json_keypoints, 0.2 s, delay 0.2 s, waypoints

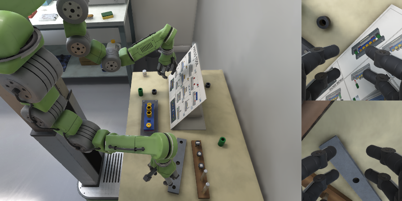R 417 -290 119, 0 0 -100, -72 69 0, 39, tips 19 -27 147, 18 27 147, -18 26 146, -18 -27 146. L 452 277 149, 0 0 -100, 75 66 0, 33, tips 19 25 147, 18 -24 146, -18 -24 147, -18 24 146. Base. Camera 413 -567 927, -5 64 -77, 100 2 -5
{"right": {"points": [416.8, -289.4, 239.2, 438.2, -310.0, 119.3, 395.8, -269.6, 119.1], "thumb": [18.7, -27.4, 146.7], "index": [18.4, 27.2, 146.9], "middle": [-18.4, 26.1, 146.0], "ring": [-18.4, -26.8, 146.5]}, "left": {"points": [452.2, 276.7, 269.4, 472.0, 294.4, 149.4, 432.1, 259.4, 149.4], "thumb": [18.8, 24.8, 147.0], "index": [18.4, -24.3, 146.2], "middle": [-18.4, -23.9, 146.6], "ring": [-18.4, 24.2, 146.2]}, "base": [0.0, 0.0, 0.000]}

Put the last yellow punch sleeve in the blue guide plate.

{"right": {"points": [401.9, -251.5, 225.9, 419.6, -286.1, 108.6, 396.8, -232.2, 104.0], "thumb": [18.8, -27.2, 146.7], "index": [18.4, 27.2, 146.5], "middle": [-18.4, 26.4, 146.1], "ring": [-18.4, -26.6, 146.6]}, "left": {"points": [450.8, 277.2, 269.9, 470.7, 294.8, 149.9, 430.9, 259.9, 149.9], "index": [18.4, -24.2, 146.2], "middle": [-18.4, -24.0, 146.0], "ring": [-18.4, 24.3, 146.1]}, "base": [-0.1, 0.2, 0.000]}
